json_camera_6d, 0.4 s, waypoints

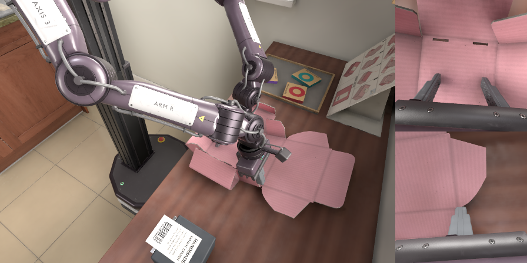R 182 140 680, 33 73 60, -55 66 -51, 0. L 109 59 811, -18 83 54, -84 -41 35, 75. Base. Camera 679, -1 -64 -77
{"right": {"position": [0.182, 0.140, 0.680], "rotation": [0.771, 0.160, -0.617, -0.547, 0.663, -0.511], "gripper": 0.000}, "left": {"position": [0.109, 0.059, 0.811], "rotation": [-0.512, 0.386, -0.767, -0.840, -0.413, 0.353], "gripper": 0.075}, "base": [0.000, 0.000, 0.000]}

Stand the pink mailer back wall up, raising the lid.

{"right": {"position": [0.152, 0.111, 0.680], "rotation": [0.778, 0.128, -0.615, -0.543, 0.630, -0.556], "gripper": 0.000}, "left": {"position": [0.109, 0.065, 0.822], "rotation": [-0.510, 0.395, -0.764, -0.842, -0.411, 0.350], "gripper": 0.076}, "base": [0.000, 0.000, 0.000]}
